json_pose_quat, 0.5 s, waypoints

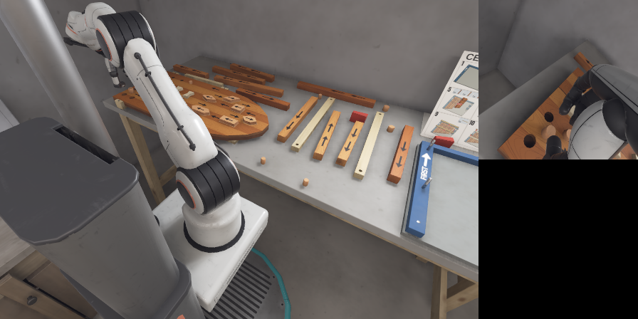R 360 705 938, 0 1 -100, 97 26 0, 24, tips 24 35 155, 24 98 156, 9 62 105, -14 57 94, -30 56 85. Base. Camera -196 -256 1409, 60 41 -69, 55 -83 -1
{"arm": {"position": [0.360, 0.705, 0.938], "rotation": [0.002, -0.608, -0.794, -0.002], "gripper": 0.024, "thumb": [0.024, 0.035, 0.155], "index": [0.024, 0.098, 0.156], "middle": [0.009, 0.062, 0.105], "ring": [-0.014, 0.057, 0.094], "little": [-0.030, 0.056, 0.085]}, "base": [0.000, 0.000, 0.000]}

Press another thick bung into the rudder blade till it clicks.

{"arm": {"position": [0.362, 0.705, 0.935], "rotation": [0.001, -0.612, -0.791, -0.001], "gripper": 0.023, "index": [0.024, 0.097, 0.156], "middle": [0.008, 0.062, 0.105]}}
